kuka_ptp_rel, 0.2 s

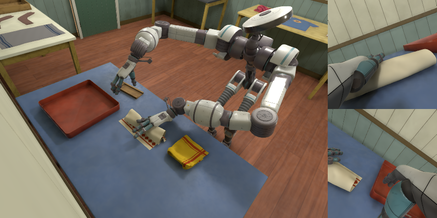R joints 122 69 -80 100 66 -61 36, 829 -428 129, 8 0 -100, 100 -1 8, 119, tips 21 -14 152, 30 130 154, 6 131 154. L joints 116 16 -101 92 11 -65 108, 886 -168 -21, 46 -24 -86, -89 -6 -46, 34, tips 73 -128 91, 38 -177 120, 6 -189 127. Torso joints 293. Base. Camera 1374 351 877, -55 -46 -70, -69 72 8

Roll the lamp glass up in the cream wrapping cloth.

R: PTP_REL {A1 0.07, A2 0.03, A3 0.04, A4 0.05, A5 0.03, A6 -0.06, A7 -0.01}
L: PTP_REL {A1 0.69, A2 -0.60, A3 -0.13, A4 -4.10, A5 1.08, A6 5.44, A7 -1.54}
L: GRIP(34.0)
